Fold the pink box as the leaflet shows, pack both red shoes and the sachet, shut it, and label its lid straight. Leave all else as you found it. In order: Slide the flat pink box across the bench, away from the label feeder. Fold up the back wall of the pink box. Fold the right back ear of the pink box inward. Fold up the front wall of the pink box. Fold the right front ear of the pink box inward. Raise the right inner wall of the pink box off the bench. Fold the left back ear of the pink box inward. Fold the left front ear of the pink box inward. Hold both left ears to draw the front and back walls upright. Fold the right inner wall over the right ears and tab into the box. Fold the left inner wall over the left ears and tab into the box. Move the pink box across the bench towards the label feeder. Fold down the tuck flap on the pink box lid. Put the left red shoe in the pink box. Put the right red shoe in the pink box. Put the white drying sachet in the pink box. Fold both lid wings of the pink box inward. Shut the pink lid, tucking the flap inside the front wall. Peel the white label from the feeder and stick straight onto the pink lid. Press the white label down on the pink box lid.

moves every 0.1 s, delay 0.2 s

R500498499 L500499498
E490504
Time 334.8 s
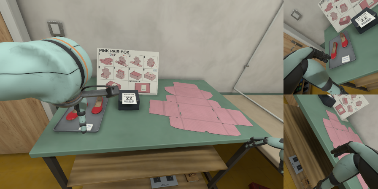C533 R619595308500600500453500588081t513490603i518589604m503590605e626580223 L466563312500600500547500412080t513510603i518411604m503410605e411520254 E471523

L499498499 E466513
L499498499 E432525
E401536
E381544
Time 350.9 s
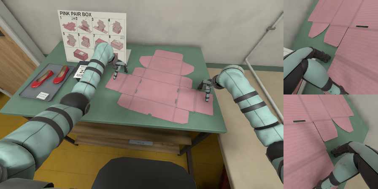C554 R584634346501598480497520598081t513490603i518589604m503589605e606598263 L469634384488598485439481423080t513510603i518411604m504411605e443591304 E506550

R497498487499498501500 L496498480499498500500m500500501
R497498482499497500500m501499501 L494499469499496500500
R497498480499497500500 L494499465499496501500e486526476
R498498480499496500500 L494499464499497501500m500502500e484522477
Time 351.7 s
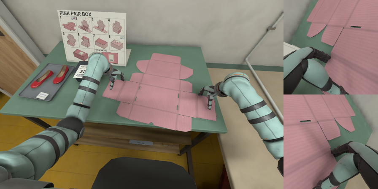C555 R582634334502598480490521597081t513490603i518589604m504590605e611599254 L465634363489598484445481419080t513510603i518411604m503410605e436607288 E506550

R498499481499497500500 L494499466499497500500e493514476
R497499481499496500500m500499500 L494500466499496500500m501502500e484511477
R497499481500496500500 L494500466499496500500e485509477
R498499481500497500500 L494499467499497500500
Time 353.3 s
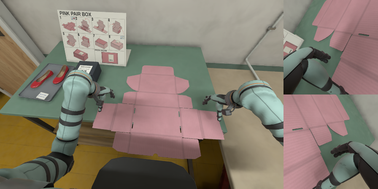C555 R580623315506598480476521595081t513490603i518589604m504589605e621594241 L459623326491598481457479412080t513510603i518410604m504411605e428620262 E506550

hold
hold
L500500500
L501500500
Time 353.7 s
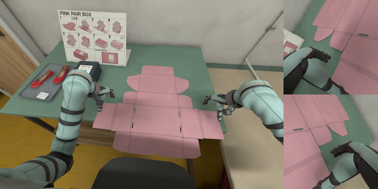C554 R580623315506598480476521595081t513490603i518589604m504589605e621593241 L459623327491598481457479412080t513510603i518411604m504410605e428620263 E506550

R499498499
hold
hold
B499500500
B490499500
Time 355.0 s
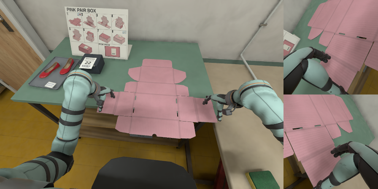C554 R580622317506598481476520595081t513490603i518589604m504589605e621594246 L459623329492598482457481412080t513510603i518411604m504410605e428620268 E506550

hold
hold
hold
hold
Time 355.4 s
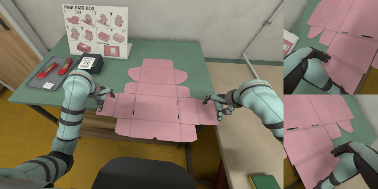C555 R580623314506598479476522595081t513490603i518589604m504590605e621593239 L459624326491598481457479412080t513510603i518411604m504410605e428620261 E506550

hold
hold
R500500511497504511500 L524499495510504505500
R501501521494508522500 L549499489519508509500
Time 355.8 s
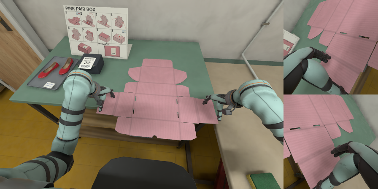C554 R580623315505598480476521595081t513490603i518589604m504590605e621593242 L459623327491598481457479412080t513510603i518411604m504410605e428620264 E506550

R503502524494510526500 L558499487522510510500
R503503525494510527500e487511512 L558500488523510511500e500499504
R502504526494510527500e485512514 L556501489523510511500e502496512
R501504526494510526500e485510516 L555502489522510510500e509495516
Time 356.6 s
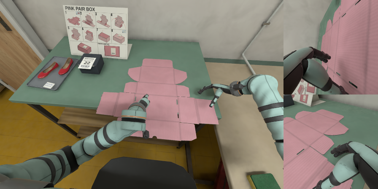C554 R579626336434569471484525596081t513490603i518589604m504590605e610600254 L504624320466583545436515425080t513510603i518411604m504410605e439619268 E506550

R499506524493510525500 L528511495512506505500e515495511
R498506522494509524500 L512513498505503502500e506497506
R497502513497506514500 L503514499e501498503
R498499503499503504500 L500514499500500500500e499499501
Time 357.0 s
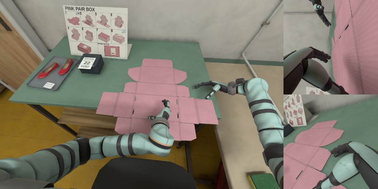C554 R578627346411538476487529595081t513490603i518589604m504590605e603600263 L519628318464567565427524436080t513510603i518411604m504410605e445617273 E506550

L499514498
R497498499 L499513498
R482499501 L499509499
R465500503 Lt503501500
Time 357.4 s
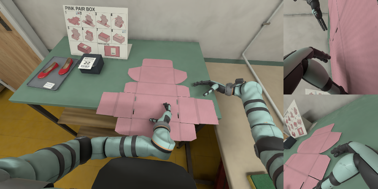C554 R578628349405525480488530595081t513490603i518589604m504590605e601600266 L521634318464566566426524437080t511510603i518411604m504410605e446617273 E506550

R458499503
R458499503 Lt504501500
R459499503
R461499503 L499499500499500500500
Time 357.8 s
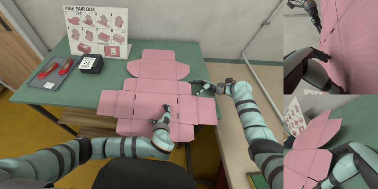C554 R566628351405526480488530595081t513490603i518589604m504590605e596604265 L521637318464566566426523437080t511510603i518411604m504410605e445617273 E506550

R476497500498498502500i500501500 L499498501492500500500
R493494498495496503500 L499497502485500501500t502500500
R500493497494496504500 L500497503482500502500t501499500
R501493497495497504500i500498501 L500498504480500502500t499499500e511499501
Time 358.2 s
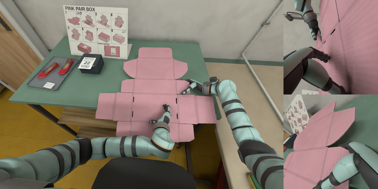C554 R551628352405524479487531594081t513490603i518590604m504590605e591607266 L521637318464569563426520436080t514512603i517411604m504410605e446618273 E506550

R502493497495497504500 L499499504480500502500t498500500
R502493498495497504500i501497501 L498500505482502503500
R501495499497498502500 L496503507491510503500
R500496498499498501500i502496501 L493507509500518502500i506500500
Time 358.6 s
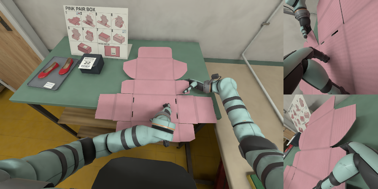C554 R552626351405516472480538590081t513490603i517591603m504590605e592604270 L521635319463583542425501433080t514511603i514411604m504410605e450617272 E506550

R500486491501493500500i502495502 L492508509505521502500i507499500
R501477482503488500500 L491509510506522502500i508498500
R500480475511487499500i501492503 L491510510505522502500
R499488471519487498500i501489504 L491510510505521503500i509498500e468477524
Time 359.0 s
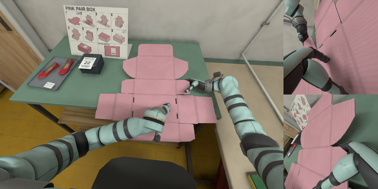C554 R553622349407513466474540588081t513490603i518593602m504590605e594602270 L520635321474583549412500453080t513511603i513413604m503411605e441614279 E506550

R499495473522487496500i500488504 L494508507503513504500i510499500
R500500477523487495500i500489503m500499500 Li511501501
R501503481522486494500i500490503 L499506502
R501504484522486494500 Lt500499500i510503501
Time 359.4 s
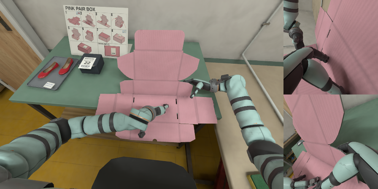C554 R553617338415527455459521589081t513490603i518591603m503591605e597605264 L518636324491578562402504480080t513511603i514408603m503410605e427606287 E506550

R501505486521486493500i501492502 Li511504501
R501506487520486492500i501491502 Li511505502
R501507487520486491500 Lt501498501
R501507488518486492500i502490502e496504498 Li510506502
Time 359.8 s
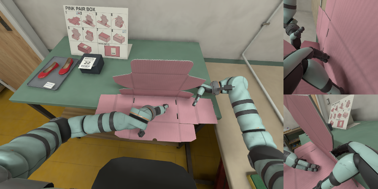C554 R554620331429551452443497582081t513490603i517587605m504590605e597606261 L518636325490578561402503480080t512512603i516408603m504410605e427606287 E506550

R501505493511491495500 L499506501499500503500t501498501i509507502
R500501498i501492502 Li508508503
R500499499500499499500i500493501 Lt502498501i507509503
R500499499i500493501
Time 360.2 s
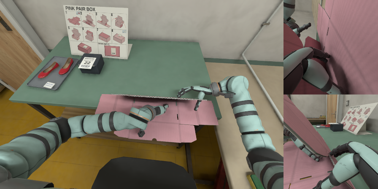C554 R555624327444570456428485568081t513489603i518582606m504590605e597608260 L518636325490579561402503480080t512511603i519407603m504410605e427606288 E506550

Li506510503
hold
Ri499495501 Lt502497501i505511504
hold
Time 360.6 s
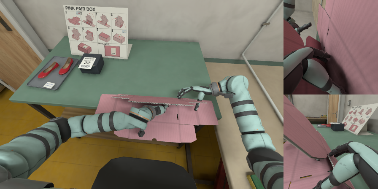C554 R555624327445571456428485567081t513489603i518579606m504590605e597608260 L518636325490579561402504480080t512511603i520408603m504410605e427606288 E506550

Li504512504
hold
Li504512504
Ri499496500 Lt503496501i504512504
Ri499497500 Li504513504
hold
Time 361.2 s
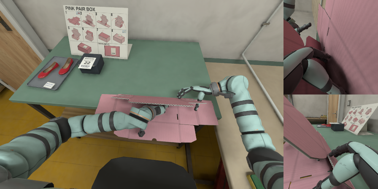C554 R555624327444570456428486568081t513489603i517579606m504590605e596608260 L518636325490579561402503480080t512511603i519409604m504410605e427606288 E506550

Li503513504
Li503513504
Ri500498500 Lt504496501
Lt504495501i503514504
hold
Ri500496501 Lt504495501
Ri500497501 Lt505495501
Ri500496501
Ri500497501 Li502514504
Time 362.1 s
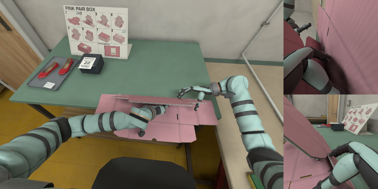C554 R555624327444570456428486568081t513489603i517579606m504590605e596608261 L518636325490579561402503480080t512508603i519410604m504410605e427606288 E506550

R499498501497502501500 Li502515504
R498494506489508506500 Lt506498500
R498491511481514509500i500499500
R498490514477516510500
R497491515476515509500i500501499
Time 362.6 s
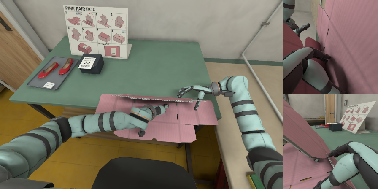C554 R555623328439564454432488573081t513489603i517578607m504590605e596607261 L518636325490579561402503480080t512508603i518411604m504410605e427606288 E506550

R497492515475515508500i500502499 Lt507498501
R497494517474514508500
R498497524474514506500
R498503529476515504500
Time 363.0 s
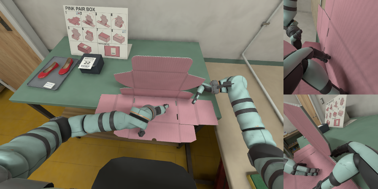C554 R553618334421537452452510587081t513489603i517579606m504590605e597605263 L518636325490579561402503481080t512508603i518411604m504410605e427606288 E506550

R498513529483515502500i500505499
R497517524490513501500i500508499 Lt507498500
R497511513496508500500i500508499 Lt508498500
hold
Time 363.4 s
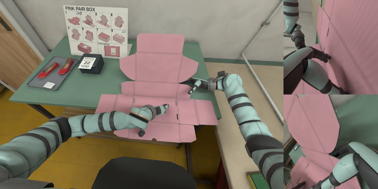C554 R553620346409514461469537588081t513489603i517581606m504590605e595602270 L518636325490579561402503481080t512508603i518411604m504410605e427606288 E506550

R499499500
hold
hold
hold
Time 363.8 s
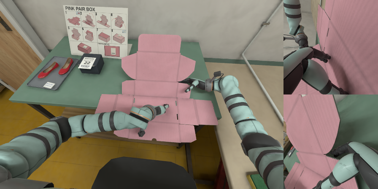C554 R552623350406513467475540588081t513489603i517587605m504590605e593602271 L518636325490579561402502481080t512508603i518411604m504410605e427606288 E506550

Lt508498501
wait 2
Lt509498500
R506499500t500503501i500497500m500496500 L495504503498500502500
R530500501t500508501i500491500m500490500 L488494510491502501500
R552502502501501499500t500511501i500490500m500487500 L481486517484505500500i502513503
R554504504505504496500t500512500i501492499m500488500 L480486521479509499500t499501501i500505501
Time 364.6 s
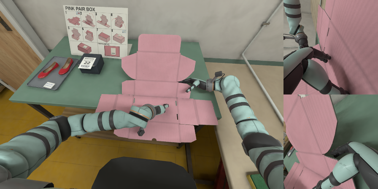C554 R555623350406513467475540588081t513491604i517584606m504587605e594602271 L517635325490581558402501482080t516507603i518414605m504410605e427605289 E506550

R543506506510508493500t500511500i501493499m500493500 L481491521476511499500t494503501i498491498
R525508508516512489500t500512500i500493500m500495500 L484497520477509498500t493503500i498488497
R508510511520515487500t500503500i500498500m500498500 L488502518479507498500t495502499i499490497
R498511512521516486500t500510500i500494500m500496500 L493509514484504498500
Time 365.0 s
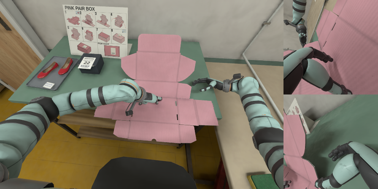C555 R577626352405523478486532594056t513505605i518573605m504574605e600596272 L510632333497595531400498495080t516509604i519418607m504410605e418590298 E506550

R491511511520516487500t500499500i500500501m500498500 L498513509489501499500
R477508507515512490500i500501500 L499508503494500499500
R467504503509507494500i500502500e478520486 Li499497499m499500501
R477501501504503498500 L499504500i499496498
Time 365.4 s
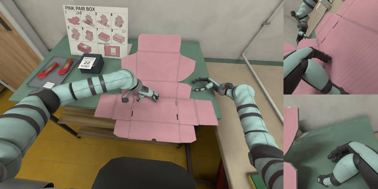C554 R575632359411544509511503599046t513511605i518569606m504571605e598606262 L508636338501600510400501501080t513510603i518414605m504410604e420585303 E506550

hold
Li500497499
R500499500500500500500 Li500496499
hold
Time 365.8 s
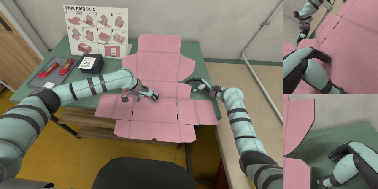C554 R568633360413547515515497599050t513508605i518571606m504571605e592611258 L508636338502600509400502501080t513510603i517413605m504410605e420585303 E506550

Li500498500
Li501500500m499501502
Li500501500
Lt500499500
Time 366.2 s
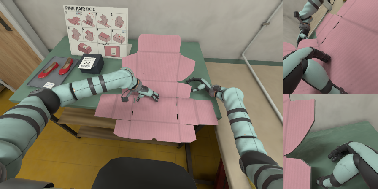C554 R568633360413547515516497599050t513508605i518571606m504571605e592611258 L508636338502600509400502501080t513510603i518410604m504410605e420585303 E506550

hold
Lt501498500m499501501
hold
R499499498 Lt501497500
R493498490499500501500 Lt501496500
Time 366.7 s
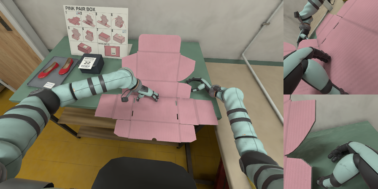C554 R568633360413547515516497599050t513508605i518571606m504571605e592611258 L508636338503600509400502501080t513510603i518411604m504410606e420585303 E506550

R487498481496499502500
R488497473490496505500
R490496470484493508500 Lm499503501
R485495474479493510500 Lm499504500
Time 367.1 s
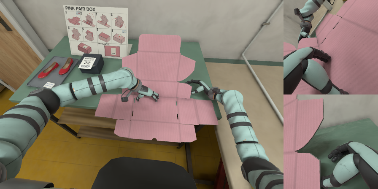C554 R564633354412545512514502599050t513508605i518570606m504571605e593613254 L508636338502600509400502501080t513508602i518411604m503409605e420585303 E506550

R478494482476494511500 Lt502498501
R472494493475495509500t500497500
R469493503476497507500 Lm499504501
R469491512479499504500t501497500
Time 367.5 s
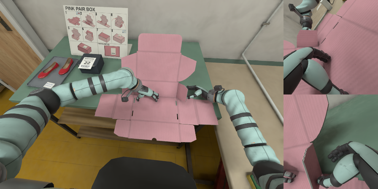C554 R556631344406532491503535594048t512510605i518571606m504571605e598611251 L508636338502600509400502501080t513509602i518411604m503409605e420585303 E506550

R473491516484501500500
R484494511492502499500t502499500
Rt502500500
Rt502501500
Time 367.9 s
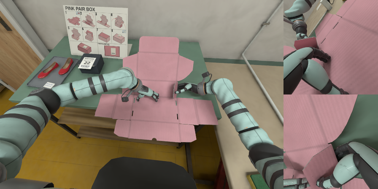C554 R544627348404523482500560580052t512506604i518571606m504571605e598605263 L508636338501600509400501501080t513508603i518411604m503409605e420585303 E506550

R500499500500500500500 L499504499500499501500m499505502
Lm500505502
Rt502502500
hold
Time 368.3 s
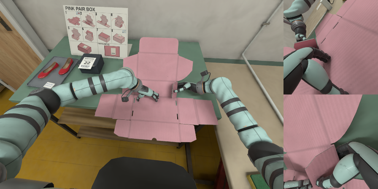C554 R544627349404523482500560580051t513507604i518571606m504571605e597605264 L508636338501600509400501501080t513508603i518411604m503410605e420585303 E506550

Rt501500500i500496500m500496500 Lt502498500
R497499500500501499500t499500500i500491500m500491500
R495499501i500488500m500488500
R494498501500501499500i500501500m500488500
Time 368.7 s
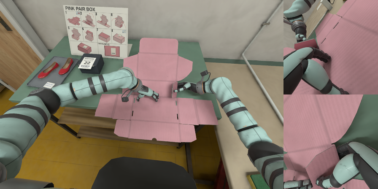C554 R543628349404524483501560580048t513507604i518568606m504567605e597605264 L508636338502600509400502500080t513508603i518411604m504409605e420585303 E506550

R494498500500501499500m500488500 Lm499506501
R494498500500501499500t501506500i500495499m500501500
R495499500t502514499i500487498m500501499 Lm499506502
R497499501500501500500t503521498i499483497m500499498 Lt502498501
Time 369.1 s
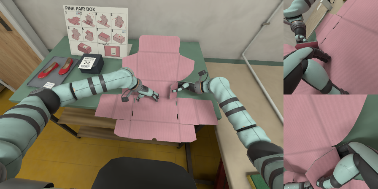C554 R541627349404525484503560580043t511506604i518567606m504557606e597605264 L508636338502600509400502501080t513508603i518411604m504410605e420585303 E506550

R498500501t502516498i499490498m500496498
R499500501t501515497i499487497m500492498
R500500501i500488497m500492499 Lm500506501
R500500501t499508498i500489497m500493499
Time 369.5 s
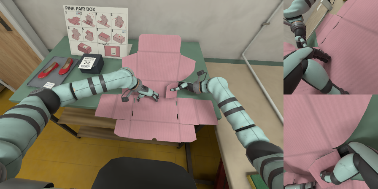C554 R540628350404525485503560580019t514523603i517553604m504556604e596605265 L508636338502600509400502501080t513508603i518411604m503410606e420585303 E506550

Rt499500500i500494499m500497500
R501499500t499499501m500498501
Rt499497501i500499500m500500501 L498505499
Rt499501500i500497500m500498501 Lm499506501
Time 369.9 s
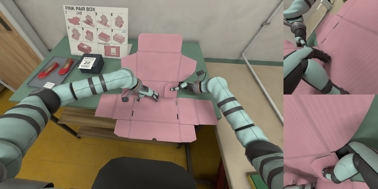C554 R540628350404525485503560580007t513527602i517546603m504548603e596605265 L508636338502600509400502500080t513508603i518411604m504410605e420585303 E506550

Rt499503500m500498500
Rm500497500
Rt499505499i500495499m500497499 Lm500507501
Rt500505498
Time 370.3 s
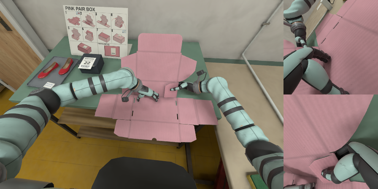C554 R540628351404525485503560580007t512526603i517545604m504547604e596605265 L508636338502600509400501500080t513508603i518411604m503410605e420585303 E506550

R499498498t500502500i500498500m500499500
R499497497500499500500t500499500i500501500m500501500 Lt502498500m500507502
R500496496t500498500i500502500m500502500
R500495495500499501500t500497500i500503500m500503500
